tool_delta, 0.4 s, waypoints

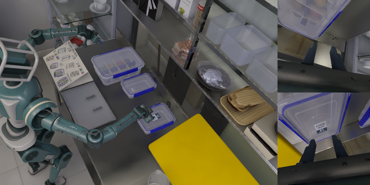R 233 1356 976, 47 74 49, -54 -20 82, 42. L -154 1236 1528, 53 74 42, -70 10 70, 34. Base. Camera 1508, 9 76 65, 99 -11 0

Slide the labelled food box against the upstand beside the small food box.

R500501501501500501500 L500501501500500500500 B492496450
